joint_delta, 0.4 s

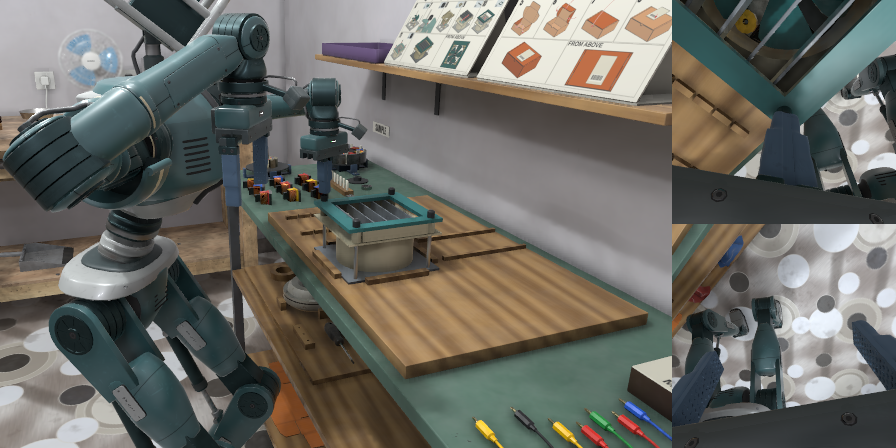R joints 113 68 -75 126 -60 113 -114, 299 -268 1099, 0 0 -100, 0 -100 0, 110. L joints 89 55 -75 134 -81 100 52, 317 186 975, 0 -1 -100, -46 -89 0, 0. Torso joints 349. Base. Camera 586 -1072 1333, -18 93 -33, 98 19 1

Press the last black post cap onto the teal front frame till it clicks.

R499497499497499500500500 L477504486504469485495500 B500500500
